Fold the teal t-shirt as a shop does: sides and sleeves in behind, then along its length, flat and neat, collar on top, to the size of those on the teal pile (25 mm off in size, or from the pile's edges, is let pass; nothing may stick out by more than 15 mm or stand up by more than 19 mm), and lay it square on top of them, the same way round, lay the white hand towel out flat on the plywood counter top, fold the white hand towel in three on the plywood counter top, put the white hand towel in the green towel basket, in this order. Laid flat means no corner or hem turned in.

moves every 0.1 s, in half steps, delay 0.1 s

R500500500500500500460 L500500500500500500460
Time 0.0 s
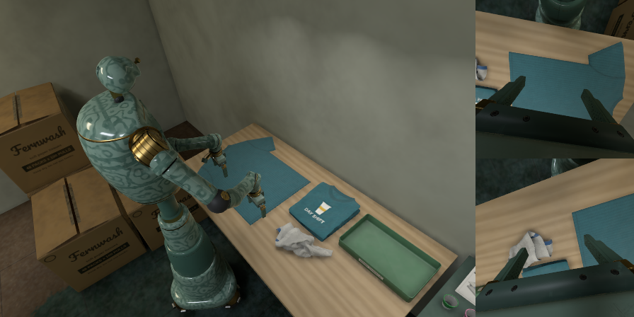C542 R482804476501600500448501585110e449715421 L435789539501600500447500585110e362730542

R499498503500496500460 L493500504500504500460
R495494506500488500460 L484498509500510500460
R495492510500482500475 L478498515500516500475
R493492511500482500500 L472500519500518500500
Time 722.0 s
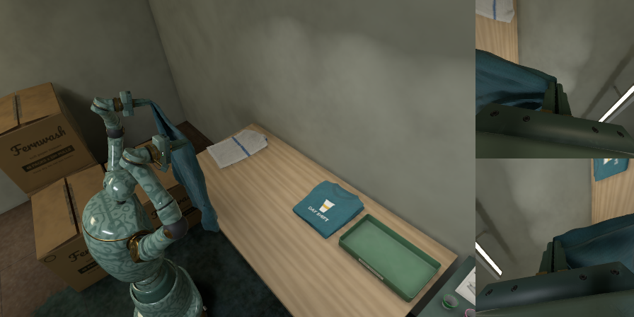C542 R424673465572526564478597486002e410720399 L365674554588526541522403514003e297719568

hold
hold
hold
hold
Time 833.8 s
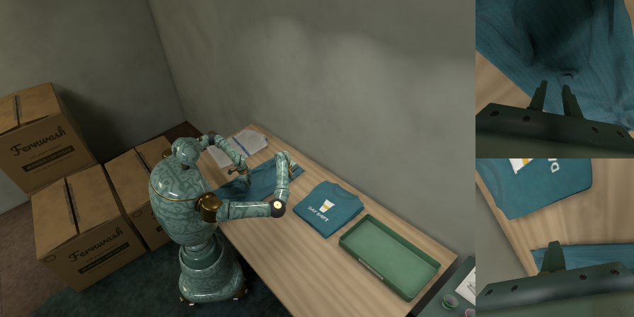C542 R535823539526595517420531449000e505788462 L469844554516599495528501596030e416787614

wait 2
L498500501
hold
R497498497500502500530 L496498501
R482498489498502501500 L488492514500506500500
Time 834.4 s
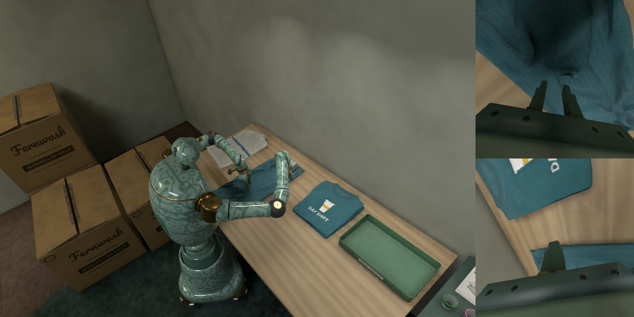C542 R536823539526595517420531449000e505788461 L469844554516599495528501596030e416787614

R467498481497500503500 L475486529501512502500
R454498474496500508500 L466482540503518503500
R446498468495500510500 L460478546504522505500
R439498465495500510500 L455476552504524505500
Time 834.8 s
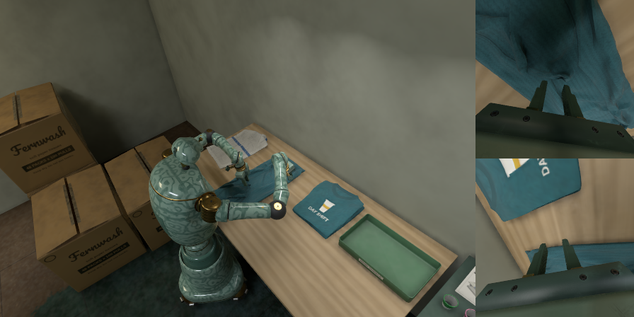C542 R528823534523596514418527449030e505786456 L463841561514599494539500592030e409785621

R434498462492500509500 L453474557504524505500
R429500459493500511500 L448472562504526507500
R424500457491500513500 L445470567504530507500
R423498455491500513500 L444468568504530507500e431486534
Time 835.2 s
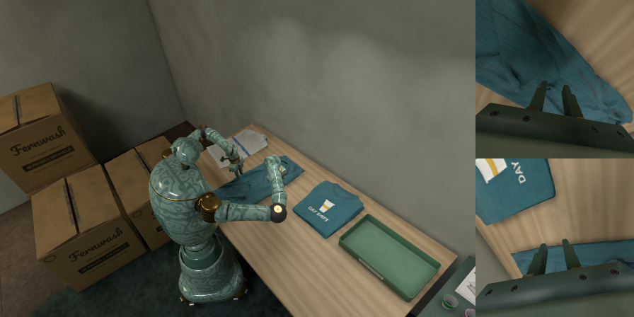C542 R513823526516598510417519448030e505783449 L453835574509599495556499583030e396780630

R424498457491500513500 L445470565504530507500
R426498458493500511500 L446472563504528507500
R431498459493500511500 L450472562504526507500
R436498461493500511500 L455474556504524507500
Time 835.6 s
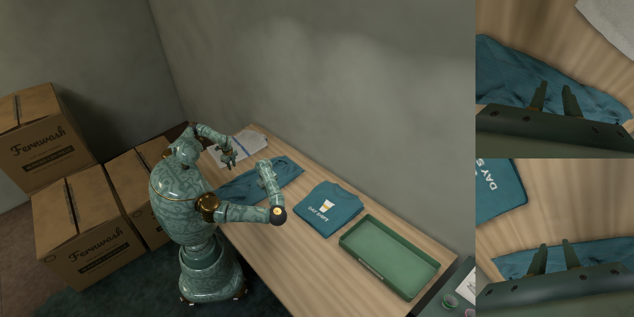C542 R497823517508600505416510447030e504779443 L441829588504600496573499569030e380777636

R441500466493500511500 L457476549504522505500
R452500473494500508500 L465480542503520503500
R461498476496500508500 L471484536503516503500
R477498486 L483492520503508503500
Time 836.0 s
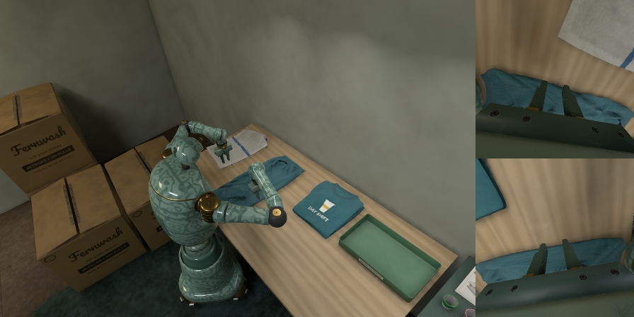C542 R485823510502600501415502447030e504777441 L432824599501600499583500556030e370775638

hold
hold
hold
B499500500
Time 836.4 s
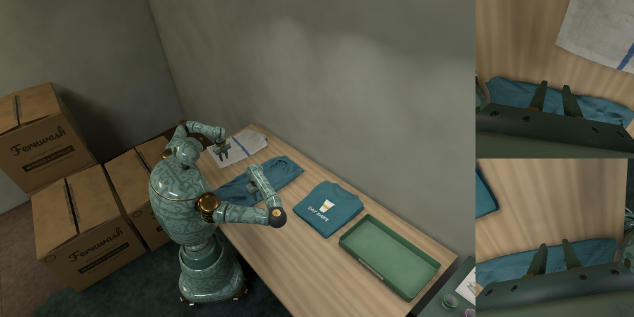C542 R483823509500600500415500447030e504777440 L431824600500600500584500554030e369775638

B492500500
R497500499 B479500500
L495496497 B465500500
B453501501
